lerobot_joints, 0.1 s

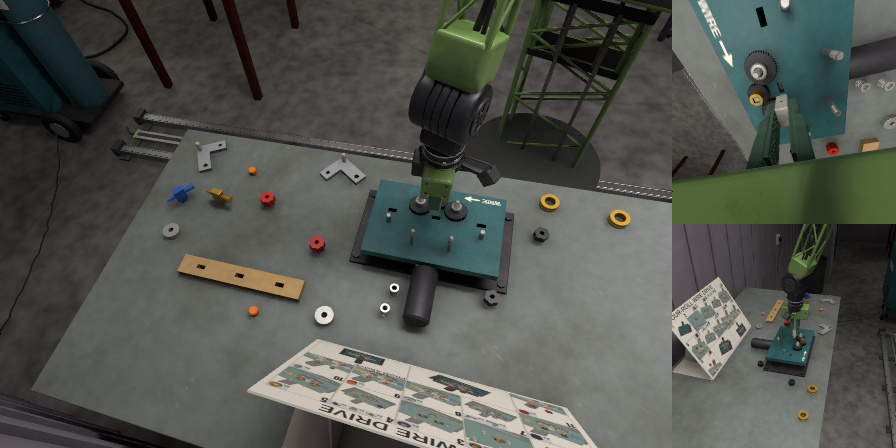R joints 3 50 109 -1 21 -112, 828 -41 952, 0 0 -100, 94 33 0, 13. Torso joints 816. Base. Camera 1284 132 1648, -40 -37 -84, -56 82 -10
{"j1.pos": 3.0, "j2.pos": 49.9, "j3.pos": 108.7, "j4.pos": -0.5, "j5.pos": 21.3, "j6.pos": -111.7, "grip.pos": 12, "t1.pos": 815.6, "forward.pos": 0.0, "left.pos": 0.0, "turn_left.pos": 0.0}

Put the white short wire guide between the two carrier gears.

{"j1.pos": 2.8, "j2.pos": 50.6, "j3.pos": 109.3, "j4.pos": 0.4, "j5.pos": 20.3, "j6.pos": -111.4, "grip.pos": 6, "t1.pos": 815.7, "forward.pos": 0.1, "left.pos": -0.2, "turn_left.pos": 0.0}
